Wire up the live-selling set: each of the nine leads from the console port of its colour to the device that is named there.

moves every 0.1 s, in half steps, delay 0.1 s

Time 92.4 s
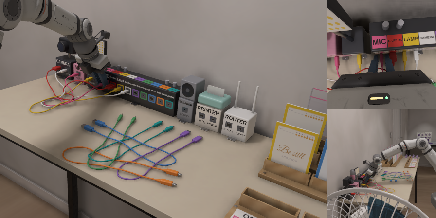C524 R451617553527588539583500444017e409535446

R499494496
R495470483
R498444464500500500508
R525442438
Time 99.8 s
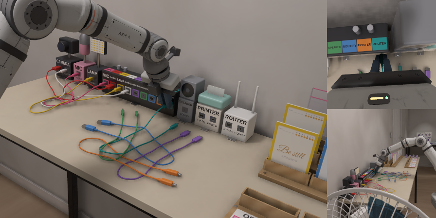C524 R508617515525589538583500444010e432533430

R498498494
R496496493
hold
hold
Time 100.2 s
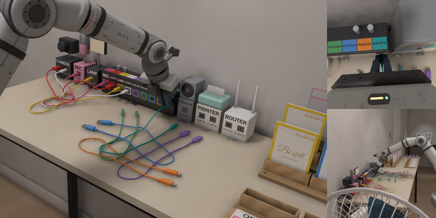C524 R508617515526588539583500444010e431533429

R501496501
R508496509
R508496512
hold
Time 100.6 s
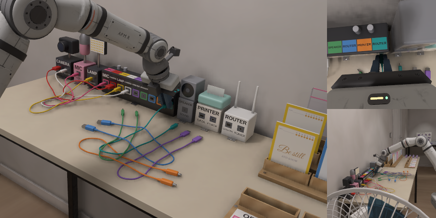C524 R508617515525589538583501444010e432534431

R504498504
R501498499503500497510
R500498497503500497508
hold
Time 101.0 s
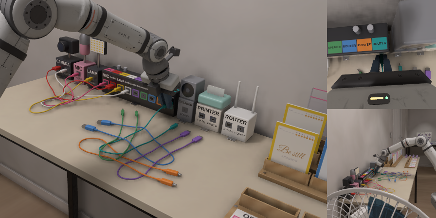C524 R508617515526589539583500444012e432533430

hold
R499496499
R492476488
R486458472500500500507
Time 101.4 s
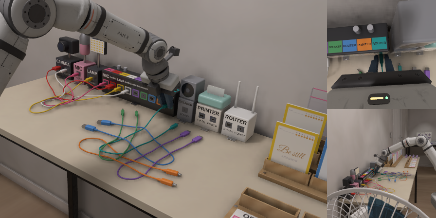C524 R507615514526588539583500444018e431532429

R490456450
R501472435500504500500
R513498430500516500500
R517518434500524500500
